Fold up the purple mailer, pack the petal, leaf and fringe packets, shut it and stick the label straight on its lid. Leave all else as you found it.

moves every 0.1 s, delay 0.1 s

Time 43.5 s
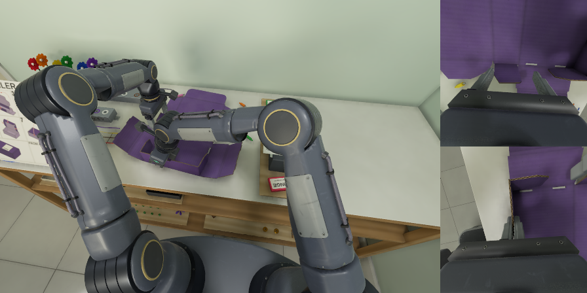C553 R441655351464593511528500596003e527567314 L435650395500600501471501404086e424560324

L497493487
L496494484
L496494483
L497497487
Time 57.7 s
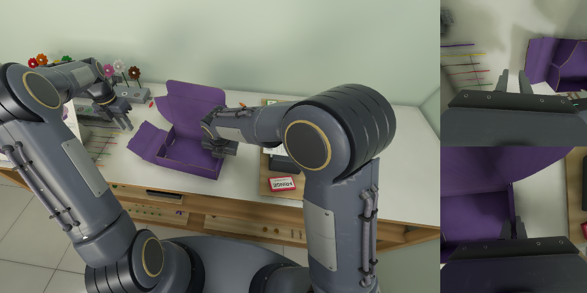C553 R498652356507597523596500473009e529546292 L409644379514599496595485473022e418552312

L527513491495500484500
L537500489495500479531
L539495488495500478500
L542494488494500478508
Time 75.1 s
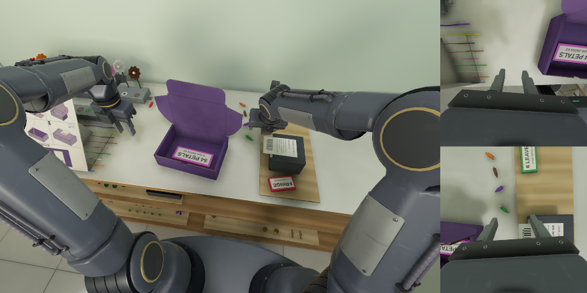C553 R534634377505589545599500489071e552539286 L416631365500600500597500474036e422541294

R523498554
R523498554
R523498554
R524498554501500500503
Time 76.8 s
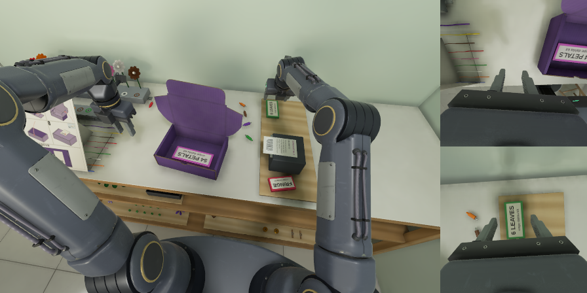C553 R554644425505589546599500489074e557574322 L416631365500600500597500474036e422540293

R502530497
R501528498500500501496
R500521498
R501509498
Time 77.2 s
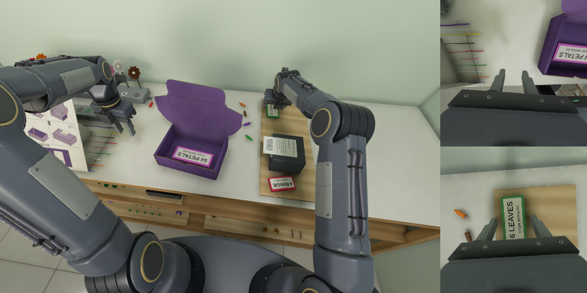C553 R555657425505589545599500489073e558578324 L416631365500600500597500474036e422540293

R501503499500500500496
R500501499
R500501499500500500496
R500500499
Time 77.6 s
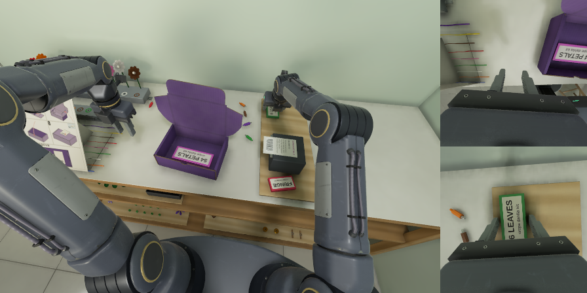C553 R555658425505589545599500489062e558579325 L416631365500600500597500474036e422540293

R500500499500500500496
R500499499
R500499499500500500496
hold
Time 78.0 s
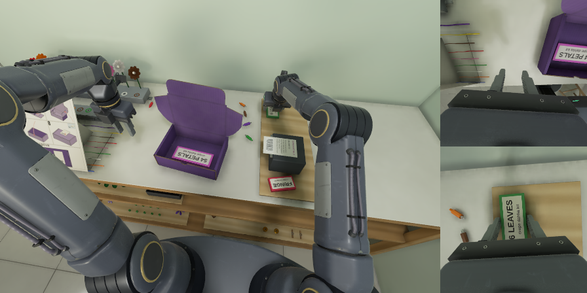C553 R555659425505589545599500489055e558579325 L416631365500600500597500474036e422540293

R501499499500500500496
hold
hold
R500489498
R499474496
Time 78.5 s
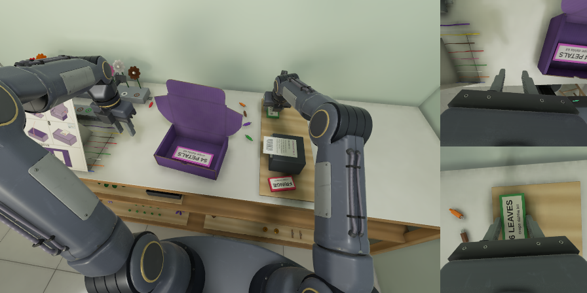C553 R555659425505589545599500489054e558579325 L416631365500600500597500474036e422540293

R499461494500500500506
R499454492
R496456481500501500500
R491463467
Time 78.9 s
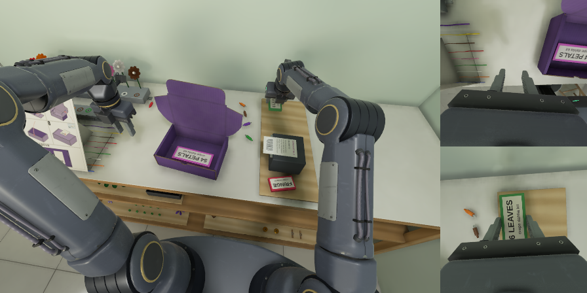C553 R554644423505589545599500489054e558572321 L416631365500600500597500474036e422540293

R488475454500502500500
R486489446500503500500
R485498442500503500500
R484500439499503500500
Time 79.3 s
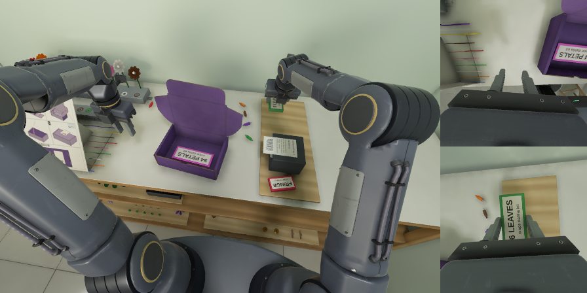C553 R549633405506589546599500486054e557553305 L416631365500600500597500474036e422540293

R484500439e497474461
R484501439499502500500e498477461
R485501440499503500500
R484500441499503500500
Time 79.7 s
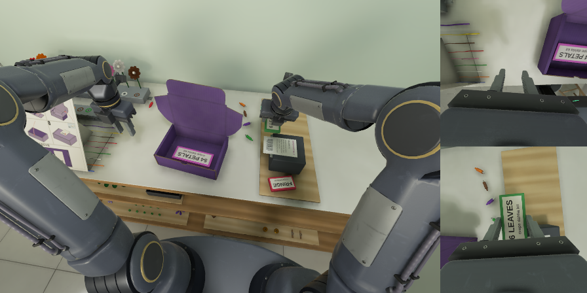C553 R542633378508589545599500483054e555540287 L416631365500600500597500474036e422541293

R479500442500503500500
R472501447500503500500
R460501461499503500500
R450502481499502499500
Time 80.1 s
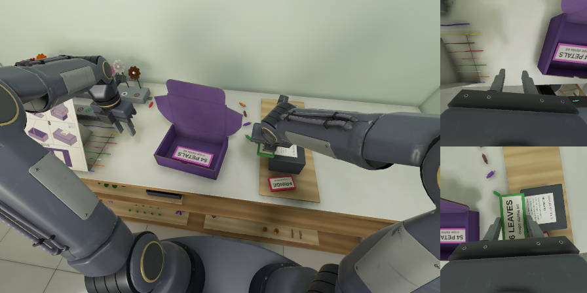C553 R532633354509589545598501478054e553533271 L416631365500600500597500474036e422541294

R442502497499502499500
R440502508500502500500
R440501513
R441501514
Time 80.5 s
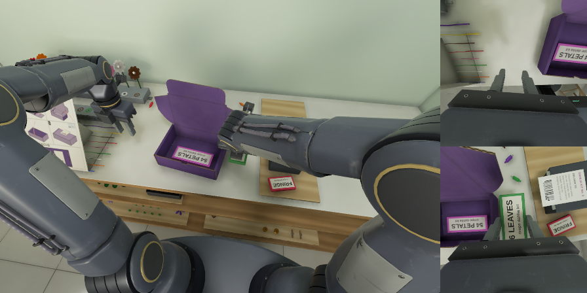C553 R509634351512589544597499475054e537535273 L416631365500600500597500474036e422541294

R441501514500501501500
R442502514
R442502514501501500500
R444502514501501500500
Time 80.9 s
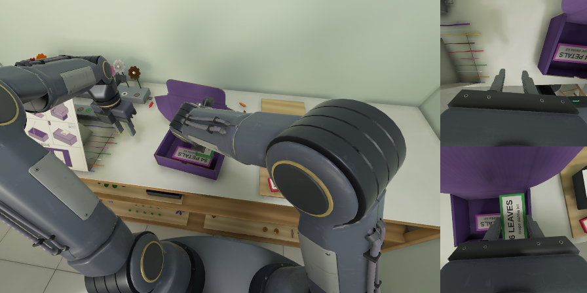C553 R482635357512589543596500474054e520543281 L416631365500600500597500474036e422541294

R454512512
R471527510
R486536508501500501500
R497536505
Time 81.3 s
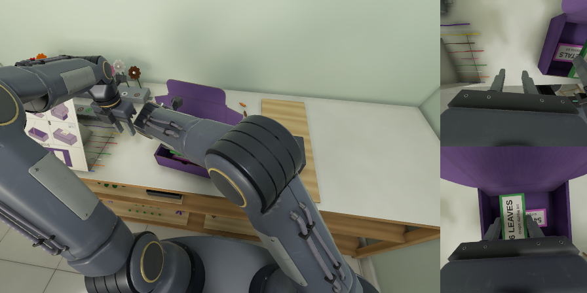C553 R462642363513589543596499472054e505555287 L416631365500600500597500474036e422541294

R501531503
R502522501500500500514
R501512499
R501504499
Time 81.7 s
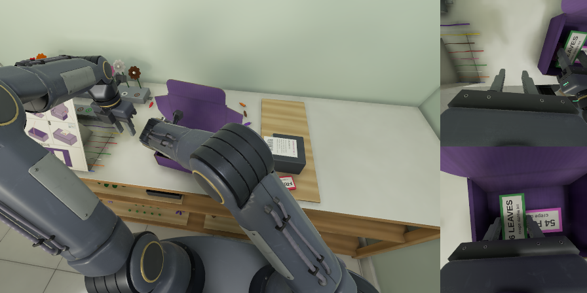C553 R461655365513589544596500472054e500561291 L416631365500600500597500474036e422540293

hold
hold
hold
hold
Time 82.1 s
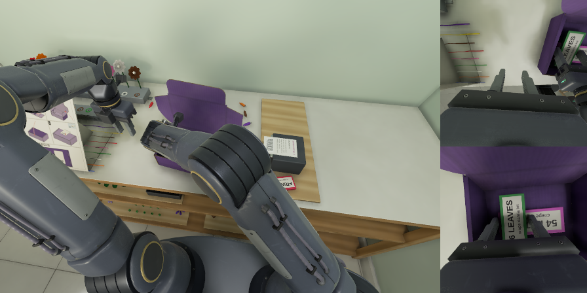C553 R461657365513589544596500472068e499562291 L416631365500600500597500474036e422540293

hold
R501483498
R501466497
R502456495
R508456493499499500500
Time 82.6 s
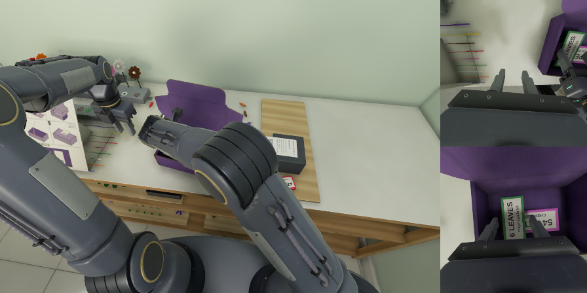C553 R461649364513589544596500472068e502559289 L416631365500600500597500474036e422541293

R526467487497497501500
R546483482495496501500
R557493480494495500500
R557498479493495500500
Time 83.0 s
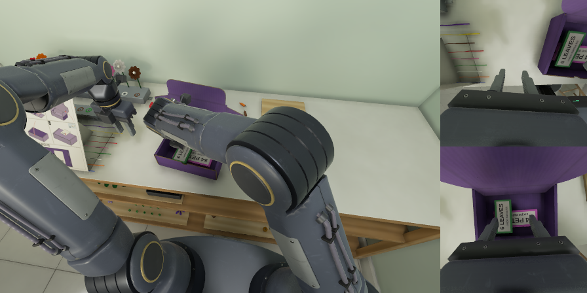C553 R473636359510591540597500476068e515547284 L416631365500600500597500474036e422541294

R559500478493495500500
R560500478493495500500
R560499478493495500500
R559499479493495501504
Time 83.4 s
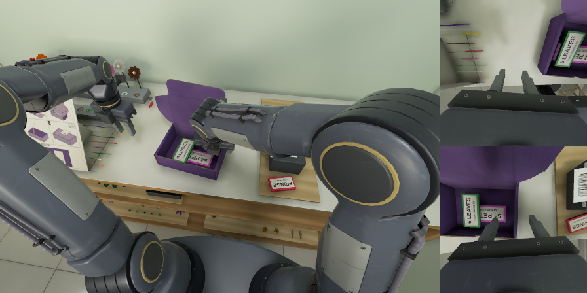C553 R498635350507595532599498484068e535538280 L416631365500600500597500474036e422541294

R558499479492494501500
R558499478491493500518
R559499477490492500500
R558499478488491501518
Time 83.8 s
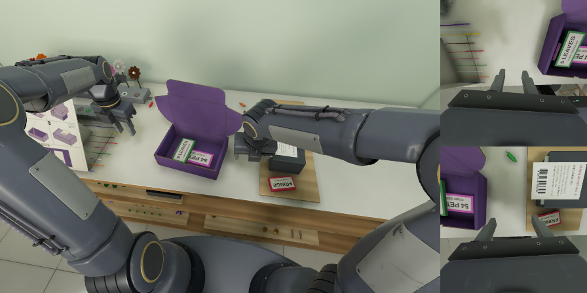C553 R523635341503598521600498494085e556534273 L416631365500600500597500474036e422541294

R554504479487490501500
R548510481487490501500
R528518488492493500500
R510524496
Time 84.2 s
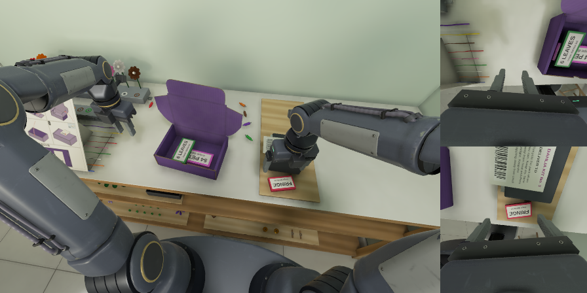C553 R547637333499600503600500509103e568535269 L416631365500600500597500474036e422541294

R501518499499500499500
R501508500
hold
R500500499
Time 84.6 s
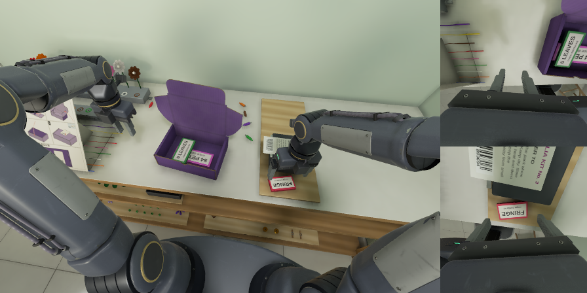C553 R549645332500600500599500511103e568536274 L416631365500600500597500474036e422541294

hold
hold
R499513499500499500500
R498527499
R499532499
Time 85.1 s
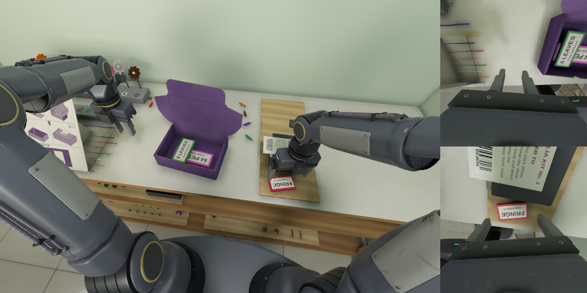C553 R549647332500600500599500511103e567537276 L416631365500600500597500474036e422541294

R500526499501500500496
R500516499
R500506499
R500502499500500500496
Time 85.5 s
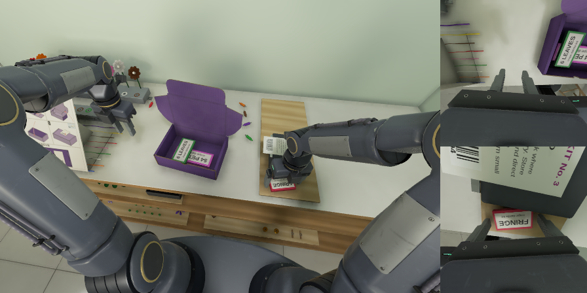C553 R549658331500600500599500512099e565540283 L416631365500600500597500474036e422541294

R501501499
R501500500500500500496
hold
R500500499500500500496
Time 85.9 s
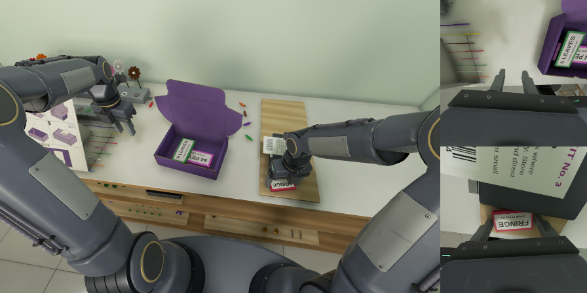C553 R549659332500600500599500512091e565540284 L416631365500600500597500474036e422541294

hold
R500499499500500500496
R500499499
R500499499500500501496
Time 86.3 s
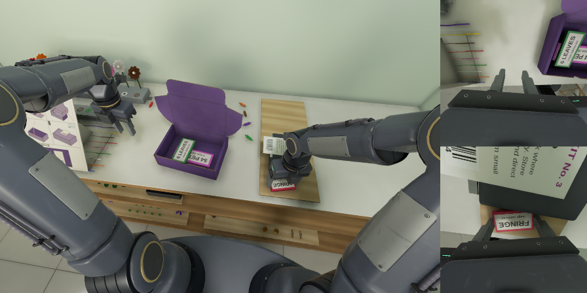C553 R549659332500600500599500512085e564540284 L416631365500600500597500474036e422541294

hold
hold
R500485499501500500506
R500469499
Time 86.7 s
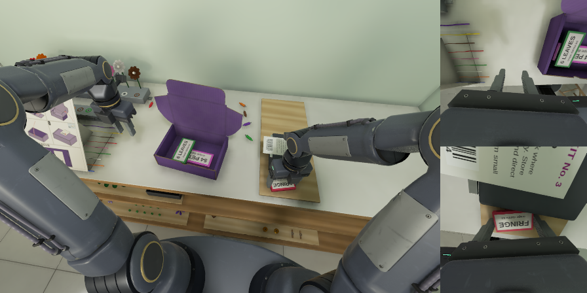C553 R549659332500600500599500512084e565540284 L416631365500600500597500474036e422541294

R500459499500500500500
R499456500
R490459504500503500500
R478465509500507500500
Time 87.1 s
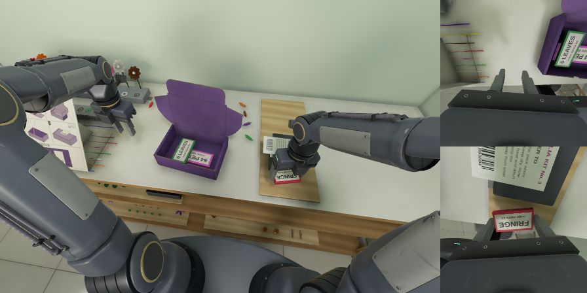C553 R548643332500600500599500512083e568536273 L416631365500600500597500474036e422541294

R462480516499511500500 L500499499
R449495520499513500500
R445503520500512500500
R445502519501509500500
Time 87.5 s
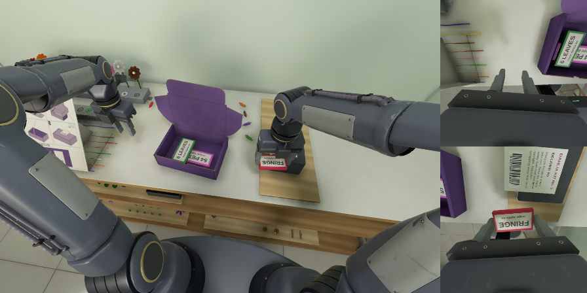C553 R533634338500600499600500497083e561536277 L416631365500600500597500474036e422541294

R445502518501507500500
R443502518501506500500
R443501518501505501500
R445501518500504501500
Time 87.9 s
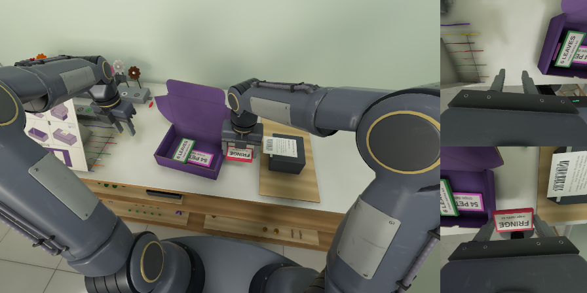C553 R508635347501600500599499484083e545540288 L416631365500600500597500474036e422540293

R445501518500504501500
R444502518501505501500
R444501517501505500500
R447503516500504500500
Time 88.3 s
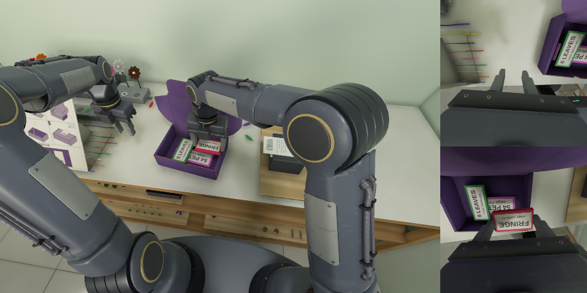C553 R483636355500600500597500477083e528549297 L416631365500600500597500474036e422540293

R456514515500503501500
R470525513501502501500
R485532509
R497532504
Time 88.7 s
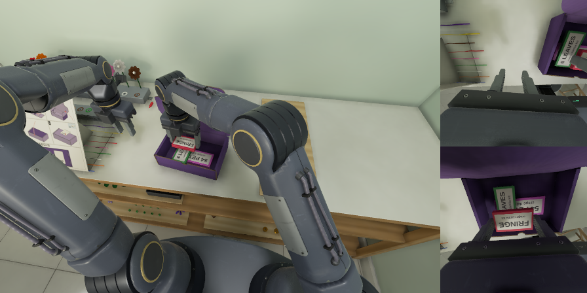C553 R464642361500600499596499473083e513563304 L416631365500600500597500474036e422540293

R502526501
R502516500501500500515
R501507499
hold
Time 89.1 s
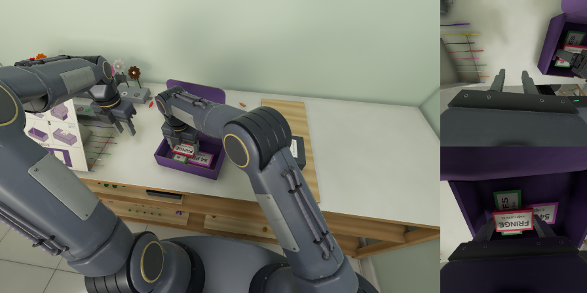C553 R463653363500600500596500472083e511568307 L416631365500600500597500474036e422540293

hold
R501499500
hold
hold
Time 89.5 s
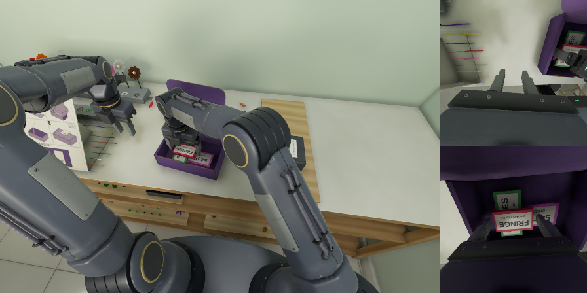C553 R463654363500600500596500472098e511568307 L416631365500600500597500474036e422540293

hold
R500483497 L503492500501509499500
R501467496500500500497 L505484502501518498500
R504456494500498501500 L506479502500523498500
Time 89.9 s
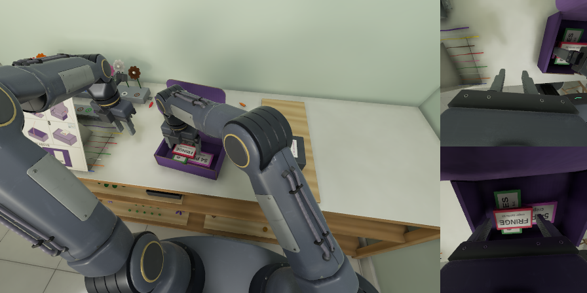C553 R463649362500600500596500473098e511567306 L417629365501600500594499465036e422540293

R509456493500495501500 L507480502500523498500
R518462491501488501500 L507479503501523498500
R528470488502482502500 L506479503501524498503
R537473486503478502496 L507480503501524498500
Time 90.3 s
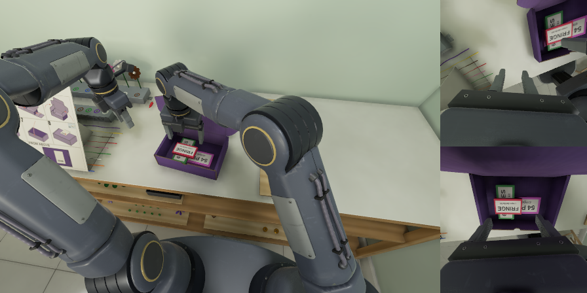C553 R468632359498600502599502485095e518557301 L420620367504600500576497435036e422540291

R543472484504475502500 L508480503500524498500
R543473484504474503496 L508480504500524498500
R544473484503474503500 L508481506501524498500
R543473485503474502496 L510484508501524498500
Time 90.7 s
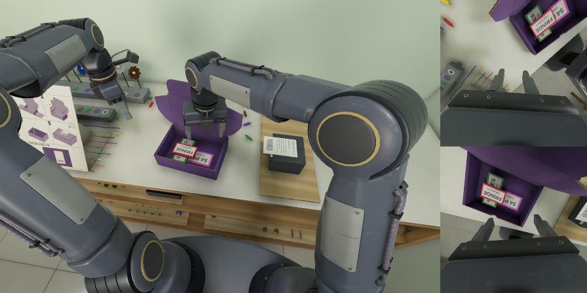C553 R486621353492600506597506523087e537544293 L422612369507600498547495412039e421540292

R543472485504473503500 L512485511500525498500
R542474488504472503496 L514487514500524498500
R540475494504470503500 L516490517501523498500
R532479509504468503496 L519493522501523498500
